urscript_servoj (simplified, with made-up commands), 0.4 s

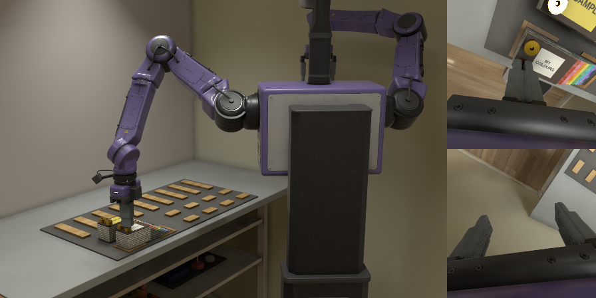R joints 143 19 60 81 102 113 -167, 484 -75 461, 0 0 -100, 0 100 0, 94. L joints 140 38 -79 127 87 -39 102, 48 558 92, 0 0 -100, 91 -40 0, 3. Torso joints 824. Base. Camera -1448 280 678, 97 -1 -24, -1 -100 -1
right: servoj([2.4887, 0.3358, 1.0534, 1.4210, 1.7791, 1.9670, -2.9166])
right: rq_move(0)
left: servoj([2.4366, 0.6711, -1.3772, 2.2160, 1.5268, -0.6863, 1.7762])
left: rq_move(246)
set_torso([0.824])
set_base([0.000, 0.000, 0.0000])

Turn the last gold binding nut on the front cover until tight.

right: servoj([2.4880, 0.3360, 1.0535, 1.4218, 1.7791, 1.9659, -2.9157])
left: servoj([2.4241, 0.6716, -1.3721, 2.2141, 1.5384, -0.6964, 2.6508])
left: rq_move(237)
set_base([0.000, 0.000, 0.0001])
